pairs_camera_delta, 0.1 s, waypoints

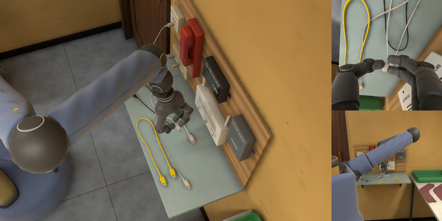R 38 52 1351, 20 55 81, 76 -61 22, 6, tips 0 -17 159, 15 11 160, -15 12 161. Base. Camera 1238, 0 -53 -85

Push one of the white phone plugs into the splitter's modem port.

position x=-15 y=-46 z=+18 rotation rx=-2.1 ry=-9.3 rz=-17.5 grip=-6 thumb thumb_x=+0 thumb_y=+2 thumb_z=-1 index index_x=+0 index_y=-1 index_z=-1 middle middle_x=+0 middle_y=-3 middle_z=-1 | base forward=+0 left=+0 turn_left=+0.0
